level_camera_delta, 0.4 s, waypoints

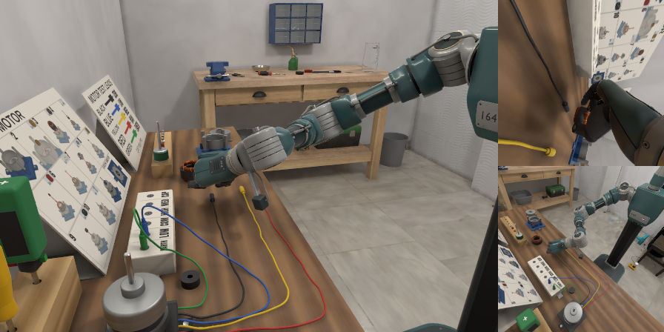R -97 364 749, -13 64 76, -98 1 -18, 9, tips 17 30 107, 18 64 108, 6 43 74, -10 41 66, -21 39 60. Base. Camera 1222, 0 38 92, 100 1 0

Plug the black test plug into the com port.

R500539501500500500499t500499500i500499500m500500500r500500499l500500500 B500500500
